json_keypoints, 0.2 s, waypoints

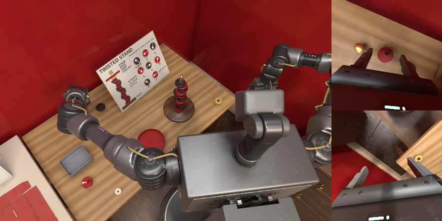R 505 -329 187, 0 0 -100, 0 100 0, 110. L 596 655 66, 29 28 -91, 70 -72 0, 76. Base. Camera -145 237 1210, 51 -5 -86, -11 -99 -1
{"right": {"points": [504.9, -328.9, 306.8, 504.8, -393.8, 186.8, 504.9, -263.8, 186.8]}, "left": {"points": [561.1, 620.4, 175.4, 629.8, 620.0, 65.9, 562.8, 689.2, 65.9]}, "base": [0.0, 0.0, 0.000]}

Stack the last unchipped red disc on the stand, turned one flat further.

{"right": {"points": [505.6, -328.1, 306.6, 505.6, -393.1, 186.6, 505.7, -263.1, 186.6]}, "left": {"points": [560.5, 619.2, 150.9, 629.8, 619.3, 41.7, 562.5, 688.2, 41.6]}, "base": [0.6, 0.0, 0.000]}
